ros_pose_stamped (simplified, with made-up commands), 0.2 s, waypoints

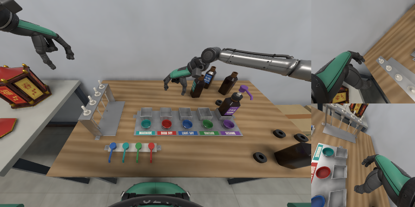R 542 -98 170, 0 1 -100, 49 87 1, 75, tips 15 2 124, 23 92 126, 6 92 125, -10 40 66, -22 39 59. L 525 366 334, 0 1 -100, -98 21 0, 67, tips 15 -6 125, 24 -87 125, 6 -88 125, -10 -40 66, -21 -39 60. Base. Head 0 41. Camera 128 0 517, 68 0 -74, 0 -100 0
right_pose: {position: {x: 0.5418, y: -0.0982, z: 0.1698}, orientation: {x: -0.255, y: -0.967, z: -0.004, w: 0.001}}
right_gripper: {position: 0.0747}
right_thumb: {thumb_x: 0.0150, thumb_y: 0.0019, thumb_z: 0.1243}
right_index: {index_x: 0.0235, index_y: 0.0916, index_z: 0.1256}
right_middle: {middle_x: 0.0062, middle_y: 0.0916, middle_z: 0.1251}
right_ring: {ring_x: -0.0097, ring_y: 0.0402, ring_z: 0.0658}
right_little: {little_x: -0.0217, little_y: 0.0391, little_z: 0.0593}
left_pose: {position: {x: 0.5254, y: 0.3659, z: 0.3337}, orientation: {x: -0.627, y: 0.779, z: 0.004, w: 0.002}}
left_gripper: {position: 0.0667}
left_thumb: {thumb_x: 0.0150, thumb_y: -0.0057, thumb_z: 0.1246}
left_index: {index_x: 0.0241, index_y: -0.0873, index_z: 0.1252}
left_middle: {middle_x: 0.0064, middle_y: -0.0876, middle_z: 0.1253}
left_ring: {ring_x: -0.0096, ring_y: -0.0399, ring_z: 0.0658}
left_little: {little_x: -0.0213, little_y: -0.0386, little_z: 0.0598}
base: {forward: 0.0000, left: 0.0000, turn_left: 0.000}
head: {pan: -0.001, tilt: 0.722}

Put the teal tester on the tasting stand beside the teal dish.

right_pose: {position: {x: 0.5774, y: -0.1431, z: 0.1780}, orientation: {x: -0.368, y: -0.930, z: -0.004, w: 0.000}}
right_gripper: {position: 0.0752}
right_thumb: {thumb_x: 0.0151, thumb_y: 0.0014, thumb_z: 0.1243}
right_index: {index_x: 0.0235, index_y: 0.0913, index_z: 0.1255}
right_middle: {middle_x: 0.0061, middle_y: 0.0914, middle_z: 0.1250}
right_ring: {ring_x: -0.0097, ring_y: 0.0407, ring_z: 0.0653}
right_little: {little_x: -0.0214, little_y: 0.0390, little_z: 0.0591}
left_pose: {position: {x: 0.5255, y: 0.3661, z: 0.3334}, orientation: {x: -0.627, y: 0.779, z: 0.004, w: 0.002}}
left_gripper: {position: 0.0664}
left_thumb: {thumb_x: 0.0150, thumb_y: -0.0058, thumb_z: 0.1246}
left_index: {index_x: 0.0241, index_y: -0.0875, index_z: 0.1252}
left_middle: {middle_x: 0.0064, middle_y: -0.0878, middle_z: 0.1254}
left_little: {little_x: -0.0209, little_y: -0.0391, little_z: 0.0595}
